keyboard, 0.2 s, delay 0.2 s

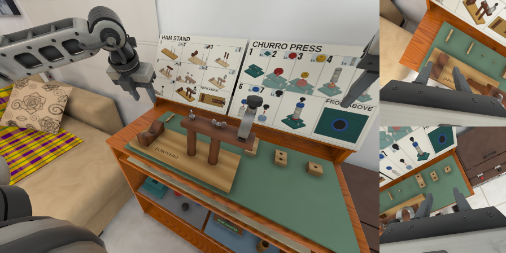R 299 115 199, 26 92 31, 75 1 -66, 50. L -148 215 423, 8 91 40, 98 1 -21, 50. Base. Camera 425, 0 62 78, 100 0 0

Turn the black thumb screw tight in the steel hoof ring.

esc
